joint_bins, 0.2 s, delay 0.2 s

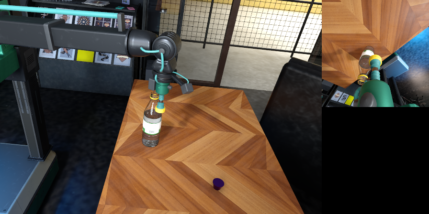R joints -74 95 205 221 0 -95 -165, 302 867 209, 0 0 -100, 85 -52 0, 0. Torso joints 584. Camera 963 855 625, -85 2 -53, -4 99 9

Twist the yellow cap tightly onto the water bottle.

123 130 123 123 128 126 133 0 128
